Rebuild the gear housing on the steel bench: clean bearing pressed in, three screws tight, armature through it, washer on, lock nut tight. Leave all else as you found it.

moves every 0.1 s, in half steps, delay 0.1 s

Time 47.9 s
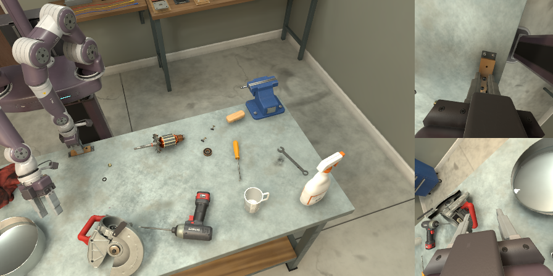C552 R356737361527581447406534504056e314638430 L344774458500600500470500595017e346648466

hold
hold
L500498502498500500497
hold
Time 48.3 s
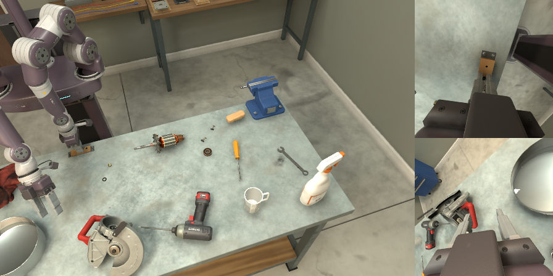C552 R356737361527581447406534504056e314638430 L344774458500600500470500595008e346648466

L500500502500500500500
L500500502
hold
L500498502
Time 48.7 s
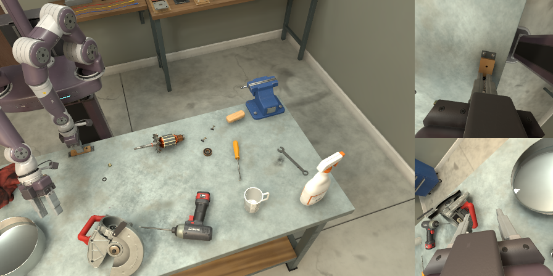C552 R356737361527581447406534504056e315638430 L344774458500600500470500595008e346648466

L500494502
L500486500
L502474498498502500500
L508464491498504502500
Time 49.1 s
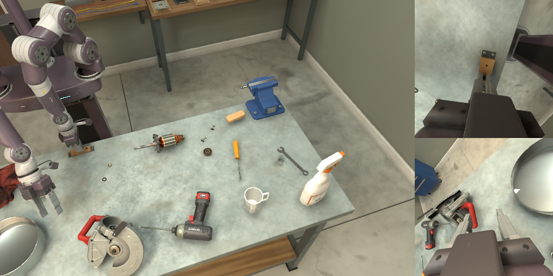C552 R356737361527581447406534504056e314638430 L344772458500600500470500595008e347646466

L520456477493508503500
L534456459489514504500
L550460438485520505500
L563466422481524507500
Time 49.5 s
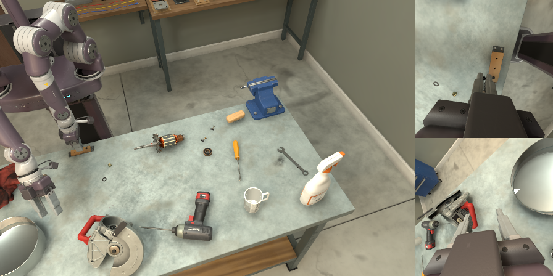C552 R356737361527581447406534504056e314638430 L349763450496600494478505597008e352638467

L573470412476528508500
L576474408475530506500
L576476404473530505500
L576478406473530503500
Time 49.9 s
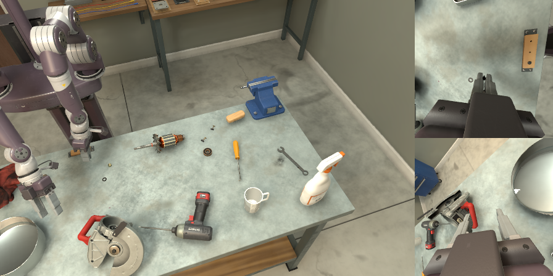C552 R357737361527581447406534504056e314638430 L367757428486596476501524597008e372634460

L578482404471528501500
L576486404469528501500
L576488404469528501500
L577492402467528500500
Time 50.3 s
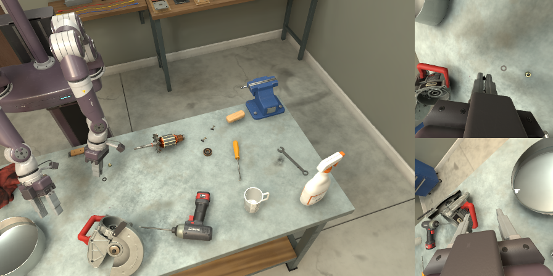C552 R357737361527581447406534504056e314638430 L382754410478590462519542589008e383636457

L576496404468526498500
L576498404466526496500
L574500406466524496500
L572504407466522496500
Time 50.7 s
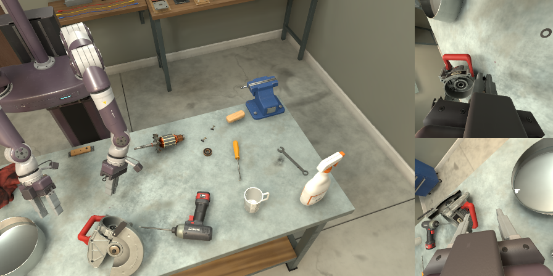C552 R357737361527581447406534504056e314638430 L401754386468578446537562569008e399651451

L560510417470518495500
L544514427476514496500
L522516443482508497500
L505518460488504498500
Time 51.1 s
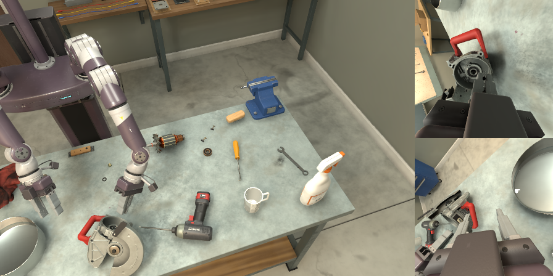C552 R357737361527581447406534504056e314637430 L411757371463570438546571554008e405665448

L496514475
L490510486
hold
hold
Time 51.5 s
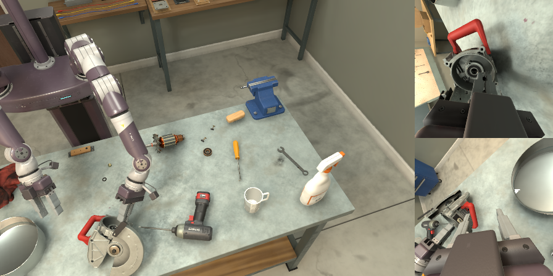C552 R357737361527581447406534504056e314637430 L411760366463568437547573551008e405673446

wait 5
L498498502
hold
hold
hold
hold
L496496501
hold
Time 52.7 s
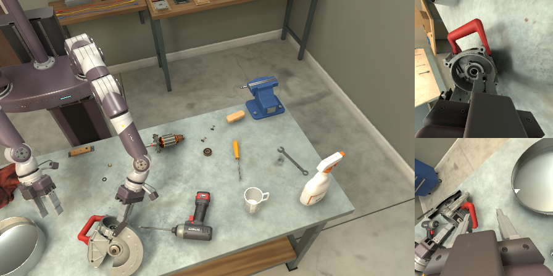C552 R357737361527581447406534504056e314637430 L410760366463568436547573550008e405673446

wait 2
L498498502
L496500499
L494500497
L495502495
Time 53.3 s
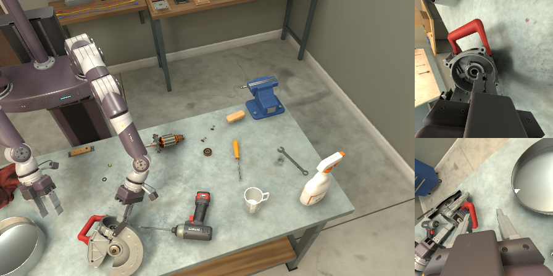C552 R357737361527581447406534504056e314637430 L410760365463568436547573550008e405673446

L495502495
L494502497498502502500
L495500495
L495502495
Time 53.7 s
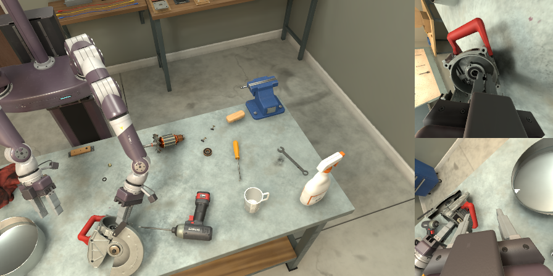C552 R357737361527581447406534504056e314637430 L410761364463567436547573550008e404676446

hold
L496500499
hold
L496500499
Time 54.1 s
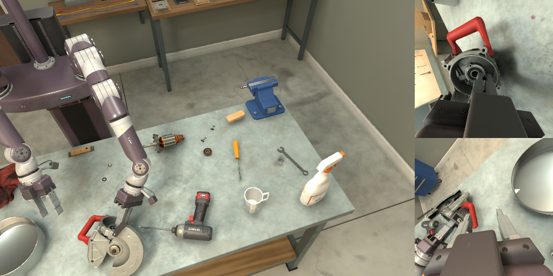C552 R357737361527581447406534504056e314637430 L409762363462567436546574549008e404677445

hold
L498498502
hold
hold
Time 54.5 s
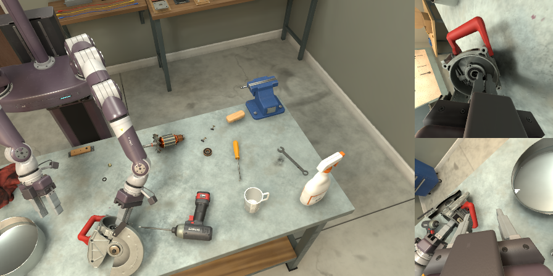C552 R357737361527581447406534504056e314638430 L409762363462567436546574549008e404677445

hold
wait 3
L495496503
hold
L497496504
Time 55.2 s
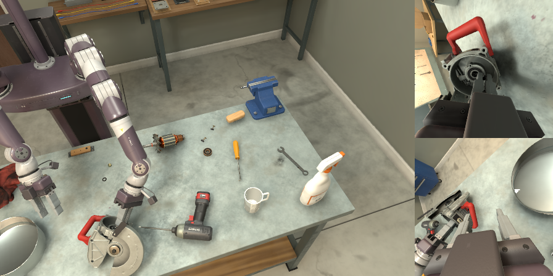C552 R357737361527581447406534504056e314637430 L409762363462567436546574549008e404677445

L499496504
hold
L499496504
hold
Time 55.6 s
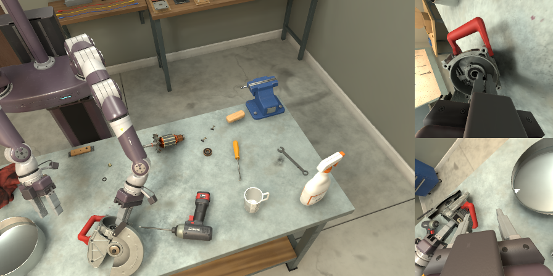C552 R357737361527581447406534504056e314637430 L409761363462567436546574549008e404677445

L497496504
hold
L498496502
hold
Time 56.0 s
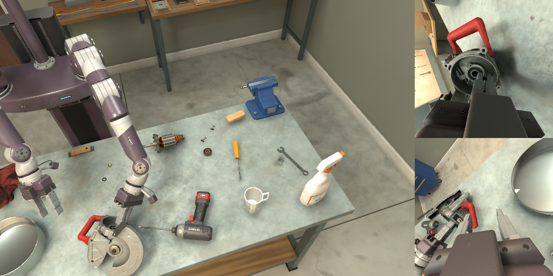C552 R357737361527581447406534504056e314637430 L409761363462567436546574549008e404676445

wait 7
L500500502
hold
L498500500
hold
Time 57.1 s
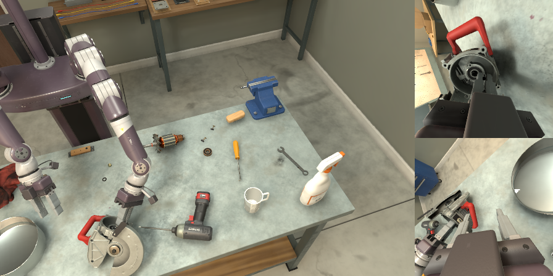C552 R357737361527581447406534504056e314637430 L410761363462567436546574549008e405677445

hold
L496500501
L496500499
L496498499500500500505
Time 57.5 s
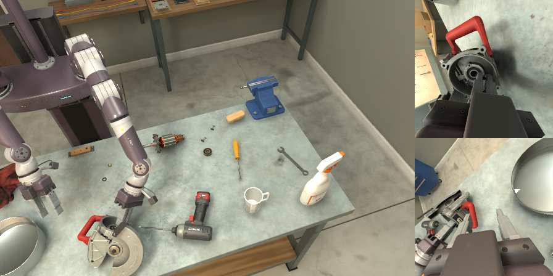C552 R357737361527581447406534504056e314637430 L410762363462567436546574549008e404678445

L496500501
hold
L496498499
L498496502
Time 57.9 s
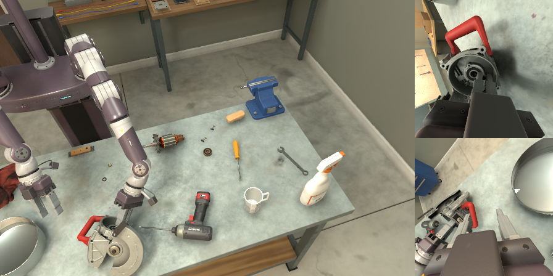C552 R357737361527581447406534504056e314637430 L409762362462567436546573550008e404678445

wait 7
L499496504
hold
L499494504
hold
L497496504
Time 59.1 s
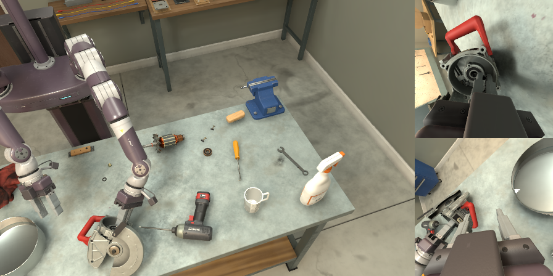C552 R357737361527581448406534504056e314637430 L409762362462567436547573550008e404678445

hold
hold
hold
hold
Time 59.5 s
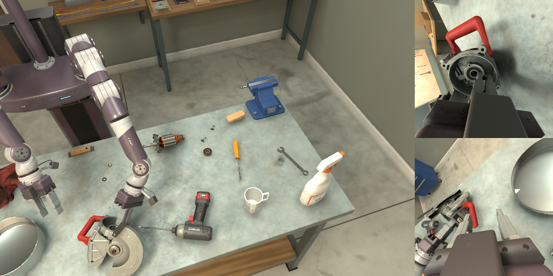C552 R357737362527581447406534504056e314637430 L410762363462567436546573549008e404678445

hold
L498498502500500500510
L498498502500500500509
hold
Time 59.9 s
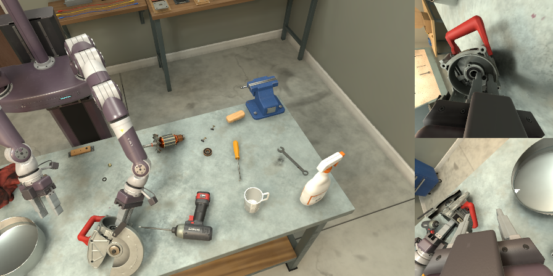C552 R357737361527581447406534504056e314637430 L409762362462567436546573550018e404678445

hold
L497494504
L501490508
L503484517502498500500
L500480533504496501500
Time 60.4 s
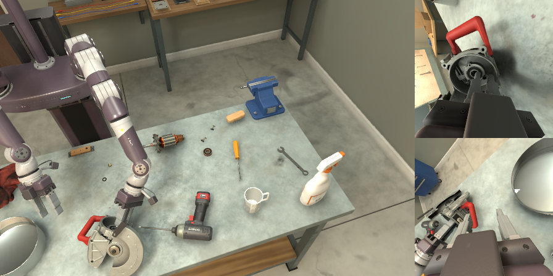C552 R357737361527581447406534504056e314637430 L410761363462567436546573550017e405675446

L493476550508496501500
L479478569516492503500
L460488584522486502509
L440498595528480503500
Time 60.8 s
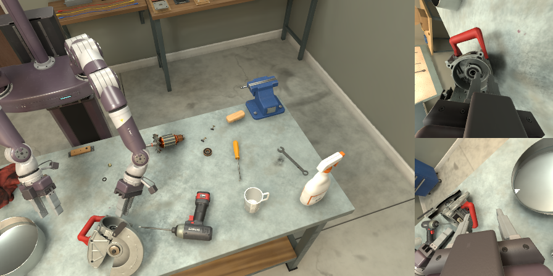C552 R357737361527581448406534504056e314637430 L409757373464571439543571556017e405665448

L429506601534478504500
L425508602534476504500
L422510606534474502500
L422510606534474502500
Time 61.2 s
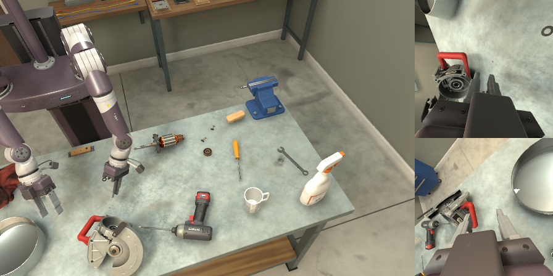C552 R357737361527581448406534504056e314638430 L393758397473584452528554579026e393646453

L422510608535472500500
L424510608533470498500
L422510608531470497500
L422508606531470497500
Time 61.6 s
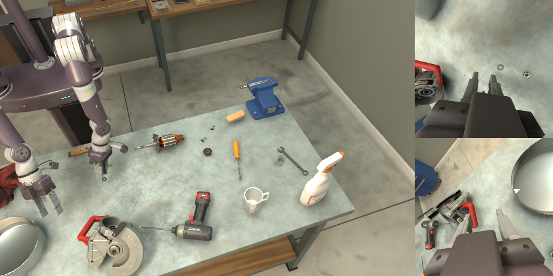C552 R357737361527581448406534504056e314638430 L379760417482592466511536593026e383640457

L424508608531470495500
L426508609530470493500
L426510605528470493500
L432514597524472492500
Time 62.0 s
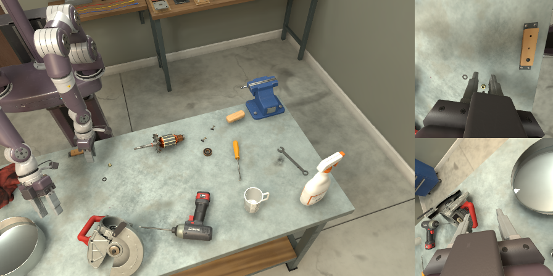C552 R356737361527581448406534504056e314638430 L362762443493599486487513598026e363637465

L443520581519476493500
L458524562515482495500
L473524540511488498500
L486520522
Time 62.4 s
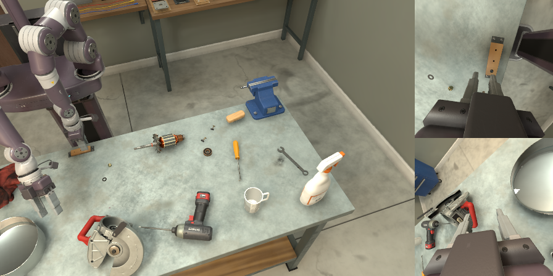C552 R356737362527581447406534504056e315638430 L351766458500600498471502596026e353640469

L494514509502500500500
hold
hold
hold
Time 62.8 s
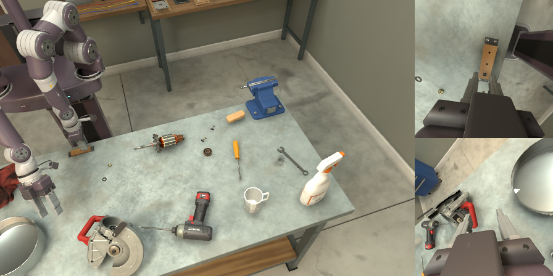C552 R356737361527581447406534504056e315638430 L350769459500600500470500595026e352642468

L500500502
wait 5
L500500502
L502500502
hold
